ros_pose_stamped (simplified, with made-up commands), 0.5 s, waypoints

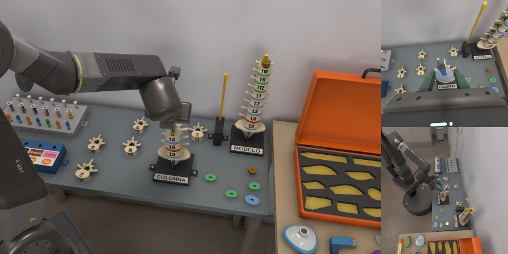R 516 66 258, 45 40 -80, 66 -75 0, 47. Base. Camera 110 -445 903, 47 50 -72, 75 -66 3
pose: {position: {x: 0.5162, y: 0.0661, z: 0.2584}, orientation: {x: -0.888, y: -0.333, z: -0.296, w: 0.113}}
gripper: {position: 0.0471}
base: {forward: 0.0000, left: 0.0000, turn_left: 0.000}

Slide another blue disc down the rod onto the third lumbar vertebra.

pose: {position: {x: 0.5166, y: 0.0666, z: 0.2063}, orientation: {x: -0.888, y: -0.334, z: -0.297, w: 0.110}}
gripper: {position: 0.0429}
base: {forward: 0.0001, left: -0.0001, turn_left: 0.000}
